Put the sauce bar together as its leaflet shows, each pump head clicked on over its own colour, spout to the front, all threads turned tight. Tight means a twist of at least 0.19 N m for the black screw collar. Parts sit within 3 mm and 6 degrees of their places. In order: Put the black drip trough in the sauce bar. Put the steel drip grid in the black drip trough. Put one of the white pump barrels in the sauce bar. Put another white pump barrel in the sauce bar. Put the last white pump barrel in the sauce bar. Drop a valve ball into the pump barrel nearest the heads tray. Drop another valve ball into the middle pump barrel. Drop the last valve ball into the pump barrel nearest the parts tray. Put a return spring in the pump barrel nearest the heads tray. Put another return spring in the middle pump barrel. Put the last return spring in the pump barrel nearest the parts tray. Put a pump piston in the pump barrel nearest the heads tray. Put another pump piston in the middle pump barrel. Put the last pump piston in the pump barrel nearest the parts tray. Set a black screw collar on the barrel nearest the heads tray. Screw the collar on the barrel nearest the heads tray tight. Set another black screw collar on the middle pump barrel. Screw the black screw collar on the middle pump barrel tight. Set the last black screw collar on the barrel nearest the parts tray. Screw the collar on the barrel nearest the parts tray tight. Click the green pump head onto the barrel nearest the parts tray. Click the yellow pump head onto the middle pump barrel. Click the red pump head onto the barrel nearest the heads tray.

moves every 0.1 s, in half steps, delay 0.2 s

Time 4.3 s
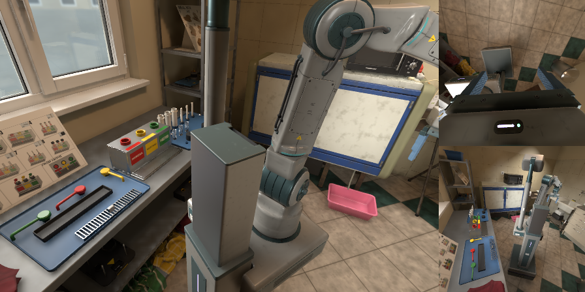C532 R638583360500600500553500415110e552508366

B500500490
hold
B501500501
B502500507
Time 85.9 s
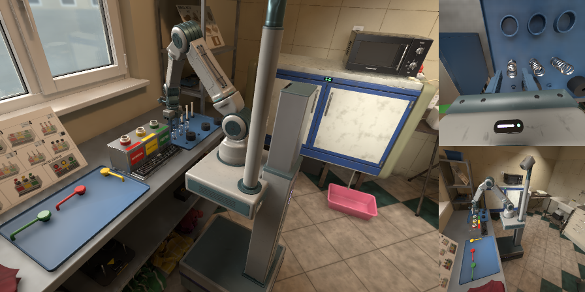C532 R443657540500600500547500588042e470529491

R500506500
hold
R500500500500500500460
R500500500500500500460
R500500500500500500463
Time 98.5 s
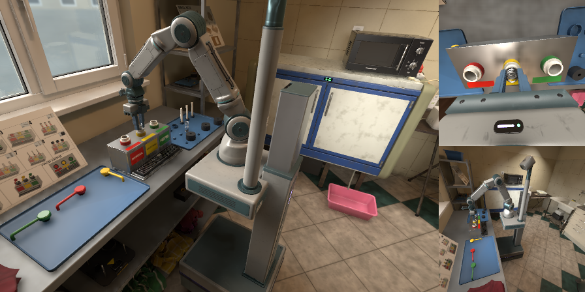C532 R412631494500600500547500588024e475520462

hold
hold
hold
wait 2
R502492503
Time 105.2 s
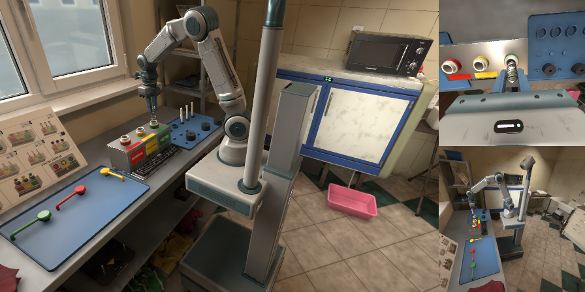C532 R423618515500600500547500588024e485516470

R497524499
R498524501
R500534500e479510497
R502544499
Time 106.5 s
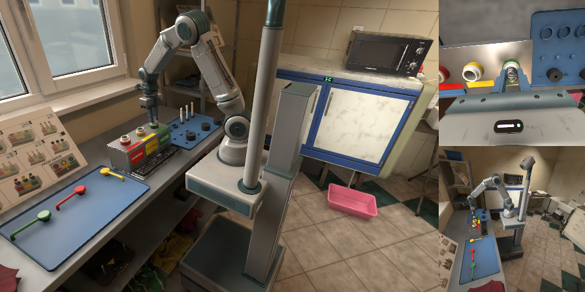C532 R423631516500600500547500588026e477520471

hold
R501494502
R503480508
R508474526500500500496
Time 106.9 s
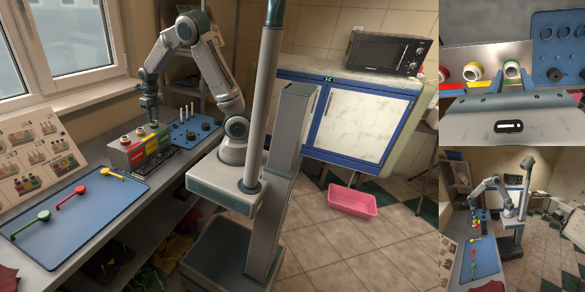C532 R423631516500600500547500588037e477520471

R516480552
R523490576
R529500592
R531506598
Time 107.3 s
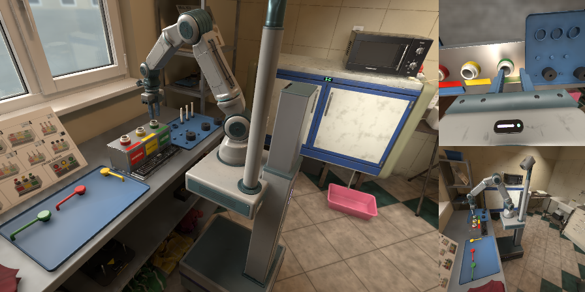C532 R425627521500600500547500588033e479519473

R530510601
R531512598
R531514598
R531512598
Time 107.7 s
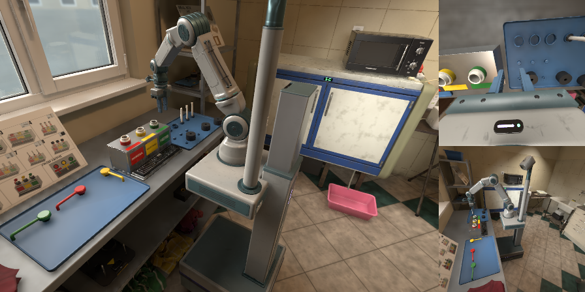C532 R431628542500600500547500588033e477522483

R531512598
R532512599e487538559
R532514599
R529516596
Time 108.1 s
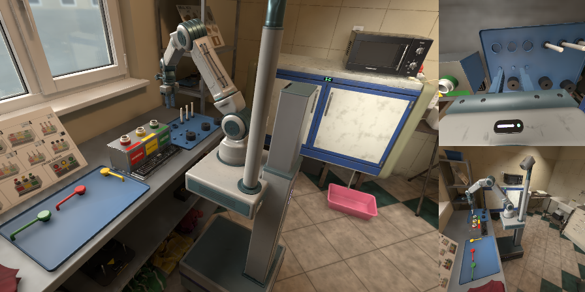C532 R438630563500600500547500588033e474529496

R530520593
R525520582
R517516561
R510508536
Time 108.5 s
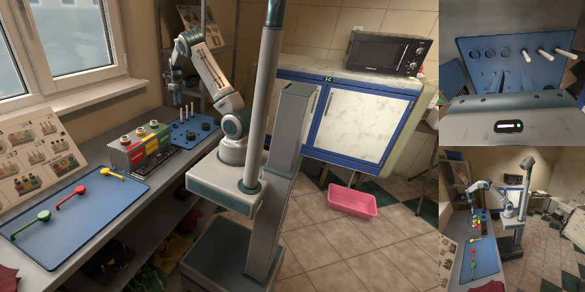C532 R445634584500600500547500588033e473538509

R505502514
hold
hold
hold
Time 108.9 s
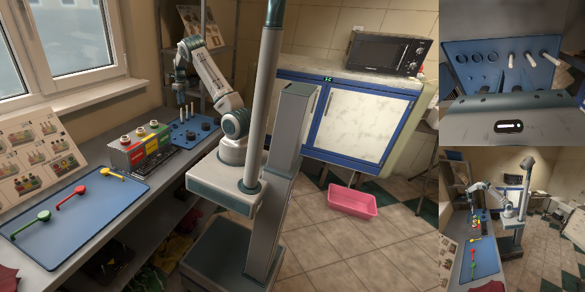C532 R447636593500600500547500588033e474543516

hold
R499522498
R496546498
R496554498
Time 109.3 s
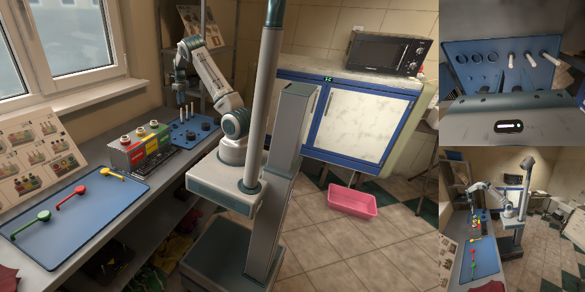C532 R447636593500600500547500588033e474543516

R499546498
R502542499
R500536500
R500522500
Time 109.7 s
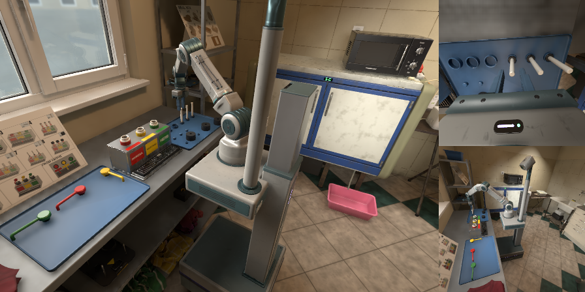C532 R447648592500600500547500588033e471548519

R500506500
hold
R500500500500500500468
hold
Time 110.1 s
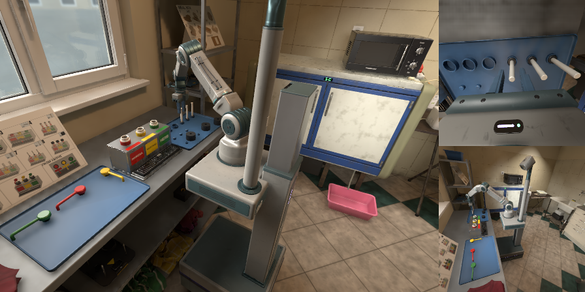C532 R447651592500600500547500588033e471549520

R500500500
hold
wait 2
R499476498
R497452492
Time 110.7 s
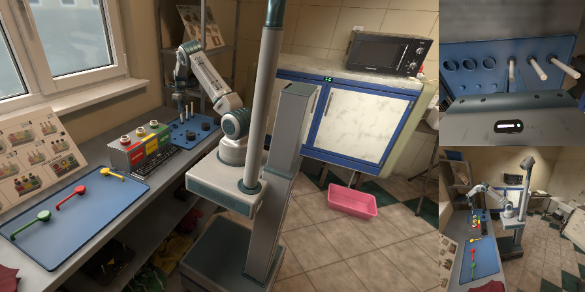C532 R447651592500600500547500588011e471549520

R487444467
R478450443e493456447
R470450421
R468446410
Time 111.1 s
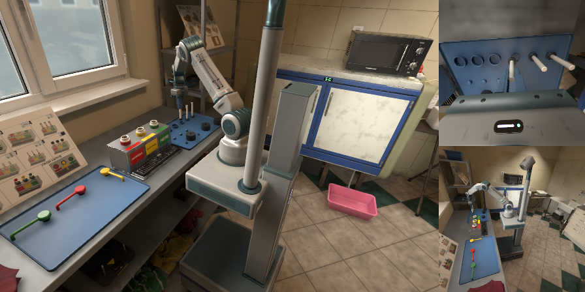C532 R444641586500600500547500588011e471542512

R467446409
R466448407
R465448406
R465446406
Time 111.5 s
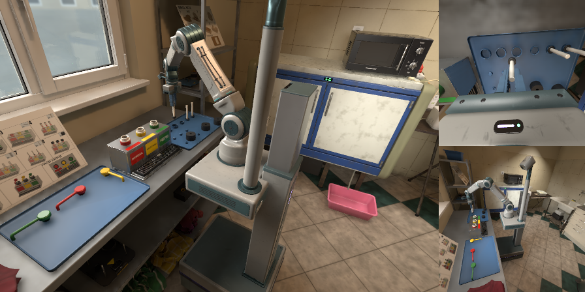C532 R438631569500600500547500588011e472533501

R464448408
R464448408
R466450407499500498500
R465452406
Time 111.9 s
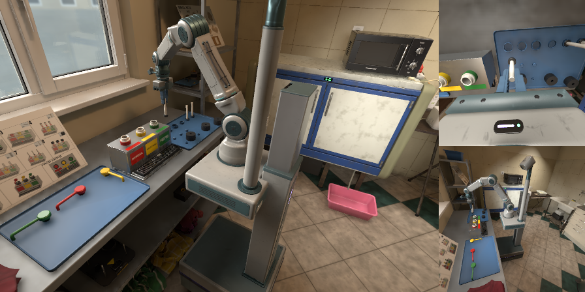C532 R429618546500600500547500588011e478522483

R463458404
R462464402
R462474398
R461482396e510492457
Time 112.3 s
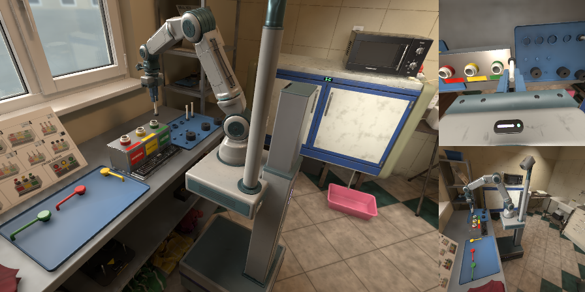C532 R421609526500600500547500588011e483517473

R461488396
R459492395
R461496396
R461500396
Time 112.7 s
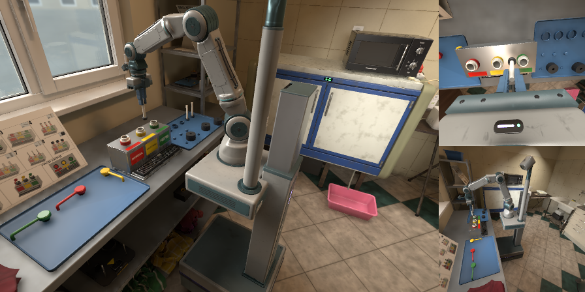C532 R413606506500600500547500588011e484516466

R461506396
R464512401
R470514421
R480512446
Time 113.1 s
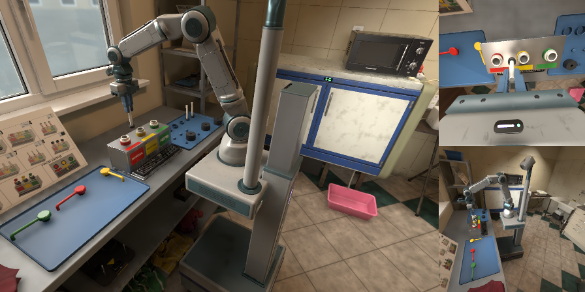C532 R404607481501600500547500588011e482517458

R491508472
hold
hold
hold
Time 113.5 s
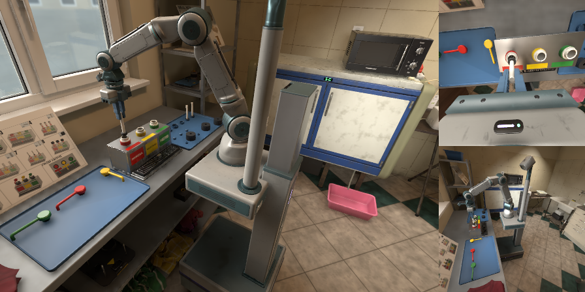C532 R401609473500600500547500588011e480518456

R498508501
R497518502
R497522502
R498522501
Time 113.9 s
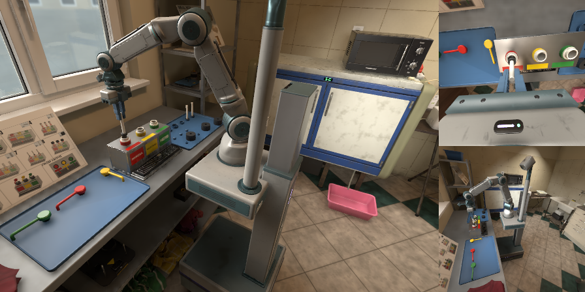C532 R401610474500600500547500588011e480518456

R502532499
R500546500
R500550500
R502548499
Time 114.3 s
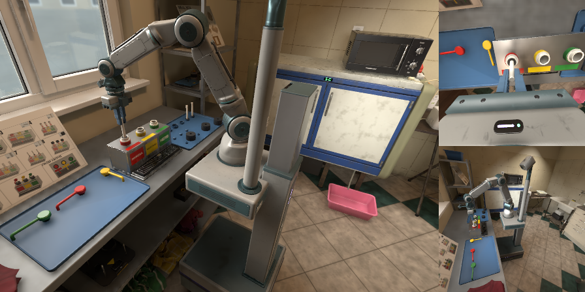C532 R401616474501600500547500588011e478519456

R502538499
R500522500
R500510500
hold
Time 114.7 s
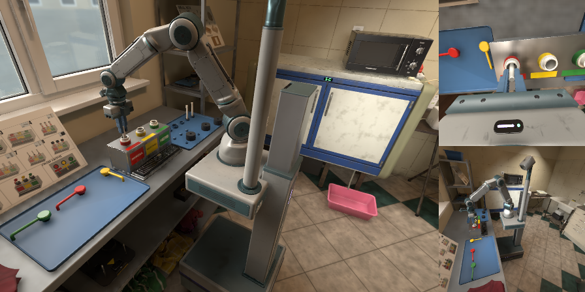C532 R401626473500600500547500588011e473521456

hold
R500500500500500500520
hold
hold
hold
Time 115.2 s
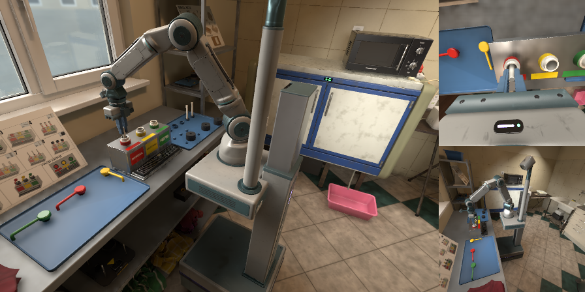C532 R401626473500600500547500588020e473522456

R500496500
R500476500
R501452502
R507438510
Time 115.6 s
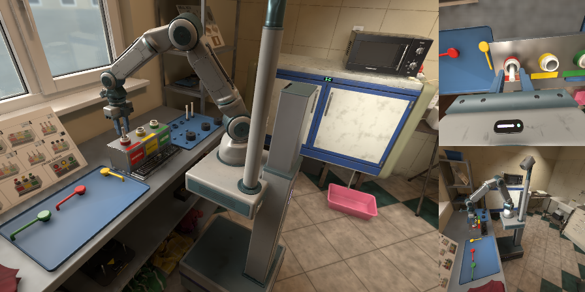C532 R401626473500600500547500588031e473522456

R510438522e528484502
R519458550
R529478577
R537498596
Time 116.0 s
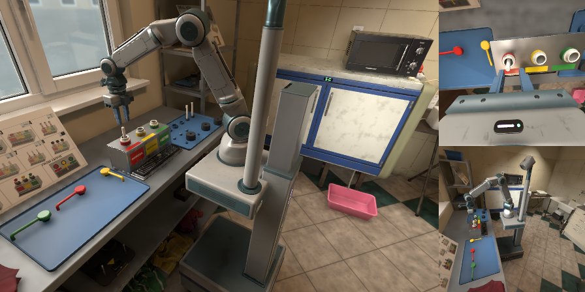C532 R402613477500600500547500588031e479518456

R540512598
R539520597
R539520597
R539520599
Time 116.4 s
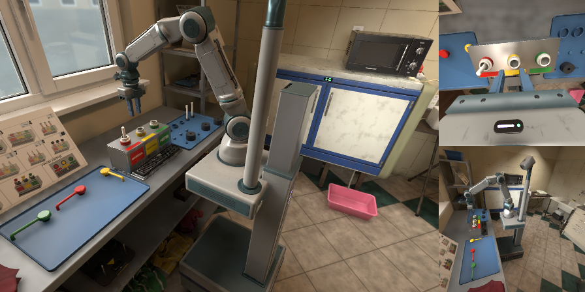C532 R410614497500600500547500588031e482517462

R539518599
R539518597
R539518597
R539520597
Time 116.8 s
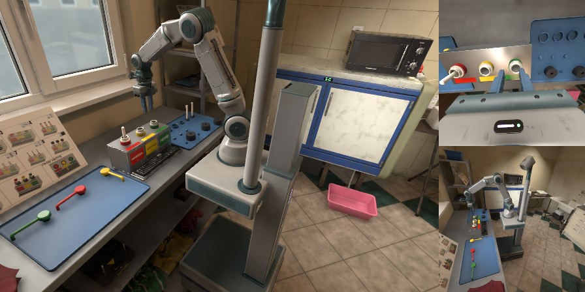C532 R419618518500600500547500588031e481518470

R538520598e482518541
R539520597e481520542
R539518597
R539518597
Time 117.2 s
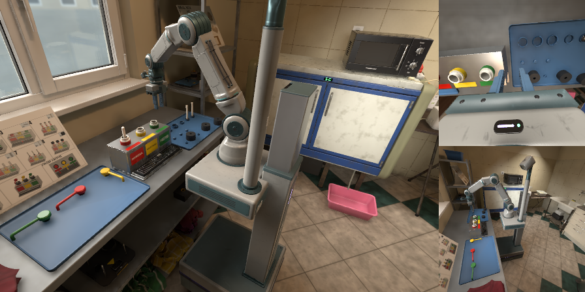C532 R428622541500600500547500588031e477522481

R540520598
R539520597
R538518598
R538518598
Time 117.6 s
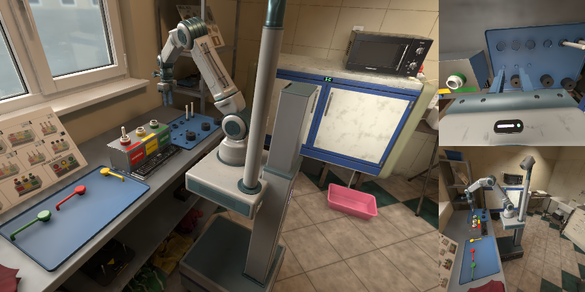C532 R437627562501600500547500588031e475528494

R540520598
R539520597
R539520597
R538522595
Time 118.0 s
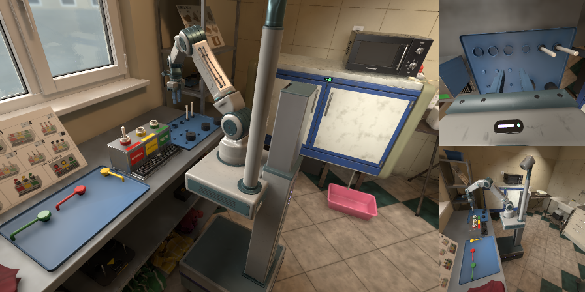C532 R445630581501600500547500588031e474534505

R538522591e505556564
R530518572
R519514550501500502500
R510506525
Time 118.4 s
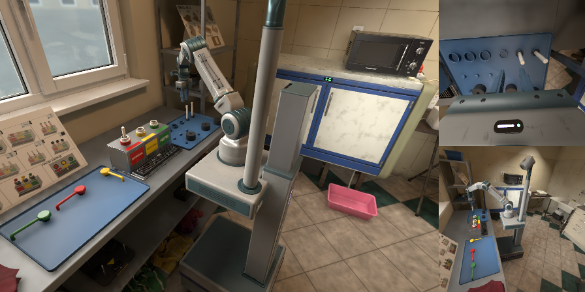C532 R453635602501600499547500588031e476548522

hold
hold
hold
R498524501
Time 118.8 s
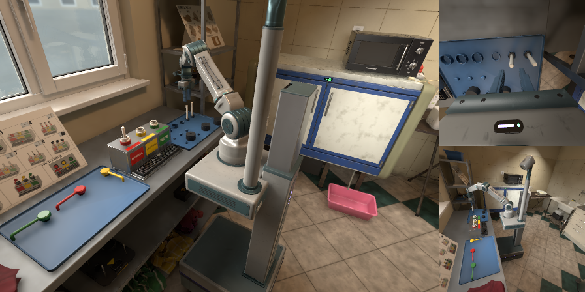C532 R455636605500600500547500588031e477550525

R497546499
R497554499
R498546501
R500542500
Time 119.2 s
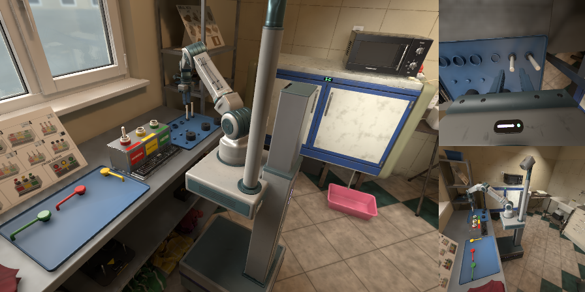C532 R454642605500600500547500588031e476552526

R500536500
R500522500
hold
hold
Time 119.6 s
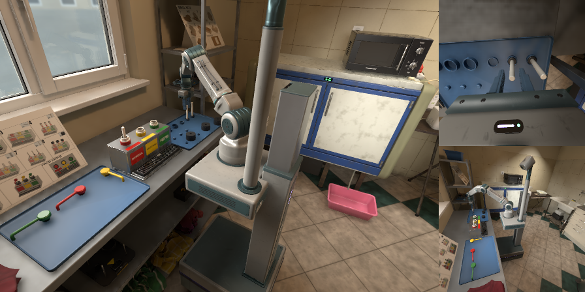C532 R454651605500600500547500588031e475555528

R500498500500500500469
hold
hold
hold
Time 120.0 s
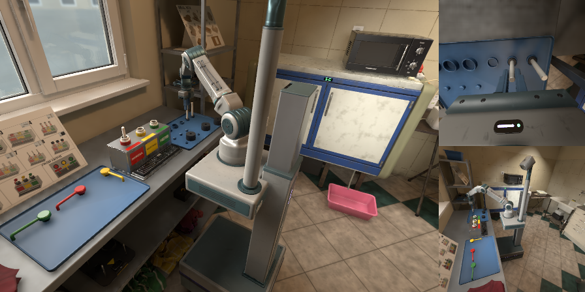C532 R454651605500600500547500588011e475556528

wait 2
R499478498
R498456494
R491450472
R482456449
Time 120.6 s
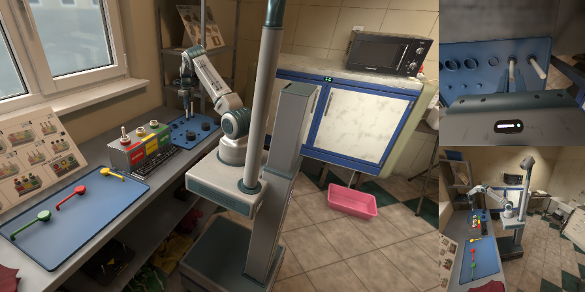C532 R454647605500600500547500588011e475553527

R472456427
R469456415
R468456410e489444427
R467458409
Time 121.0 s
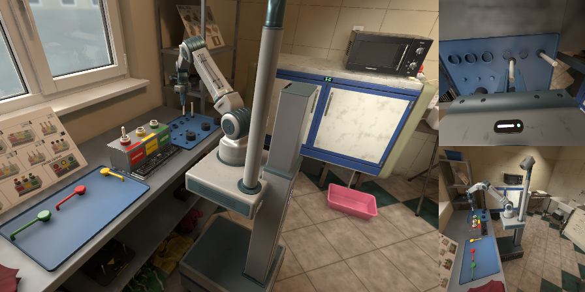C532 R449638593500600500547500588011e475545519

R465458410
R468456410
R468456410
R465456410
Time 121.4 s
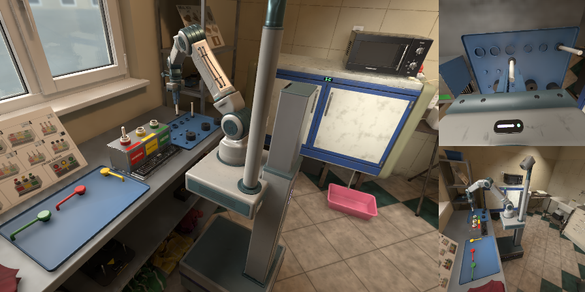C532 R441628571500600500547500588011e474530500

R465458410
R467458409
R467456409
R467456409
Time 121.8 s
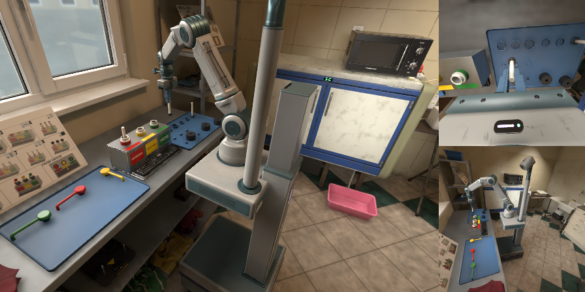C532 R435620554500600500547500588011e477524489

R467458409
R467462409
R464468408
R465474406
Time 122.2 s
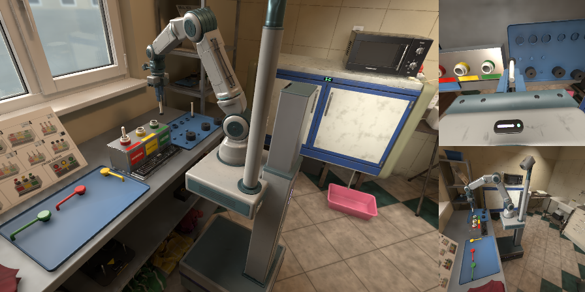C532 R426610532500600500547500588011e484517475

R465484403
R464494401
R463504404e496498466
R465510410
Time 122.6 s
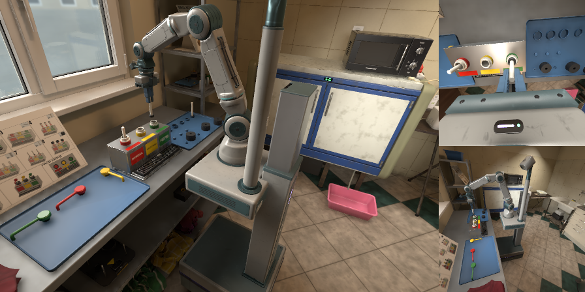C532 R420606514500600500547500588011e487515470

R472514427
R482512449
R492506474
R497500492500500500500
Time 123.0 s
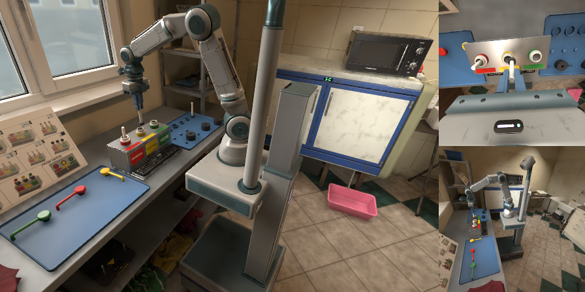C532 R413608496500600500547500588011e486514463

hold
hold
R499512503
R498522504
R498522504
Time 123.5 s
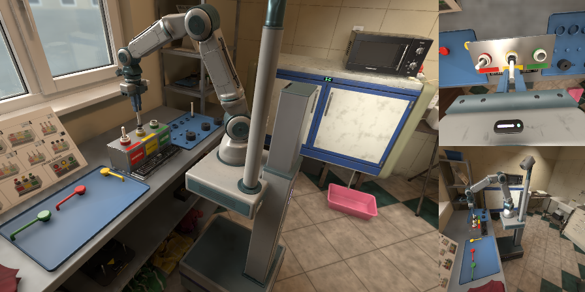C532 R412609494500600500547500588011e486515463

R498520501
R502530499
R500548500
R499552498
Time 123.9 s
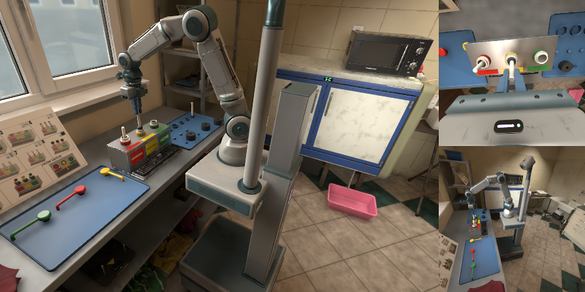C532 R412612495500600500547500588011e484516463

R502550499
R502538499
R500524500
hold
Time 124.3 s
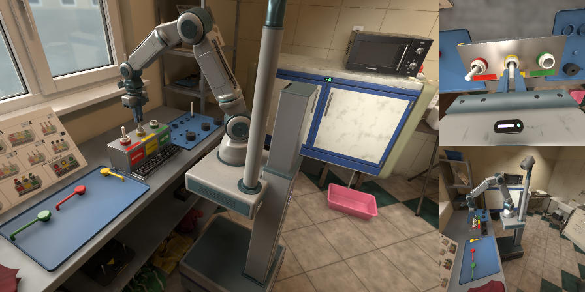C532 R412624494500600500547500588011e478518463

hold
R500502500
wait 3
R501502497
hold
hold
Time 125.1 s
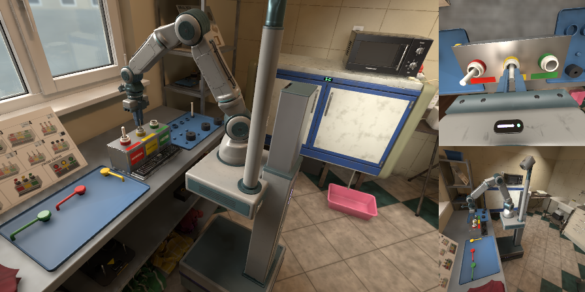C532 R412626494500600500547500588011e478519463

hold
R500502500499500498520
hold
hold
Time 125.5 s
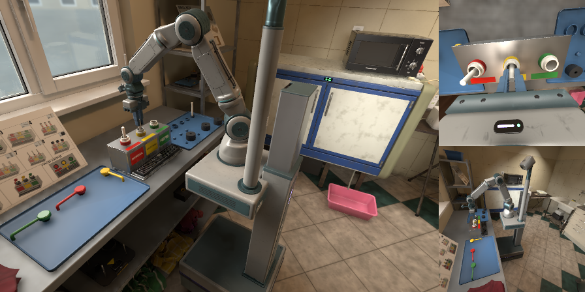C532 R412626494500600500547500588011e478519463

hold
R500486500
R500462500
R503442505
